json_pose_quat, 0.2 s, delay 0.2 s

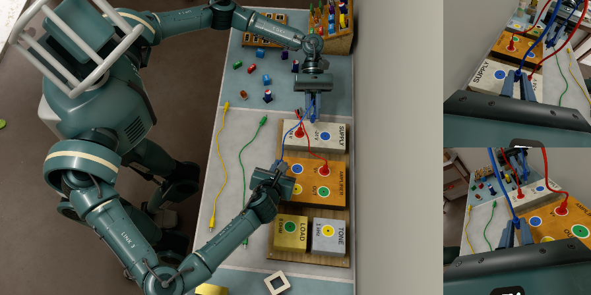R 504 -34 902, 19 86 -47, 98 -22 -1, 14. L 590 146 904, 7 -88 -48, -100 -8 0, 14. Base. Camera 482 -697 2070, -11 51 -85, 99 12 -5
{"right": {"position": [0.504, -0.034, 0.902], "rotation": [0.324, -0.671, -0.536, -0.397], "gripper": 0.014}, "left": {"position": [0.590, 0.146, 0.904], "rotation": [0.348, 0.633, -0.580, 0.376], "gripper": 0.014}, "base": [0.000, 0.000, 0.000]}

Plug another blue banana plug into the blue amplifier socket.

{"right": {"position": [0.513, -0.032, 0.902], "rotation": [0.324, -0.670, -0.536, -0.398], "gripper": 0.000}, "left": {"position": [0.597, 0.141, 0.904], "gripper": 0.000}}
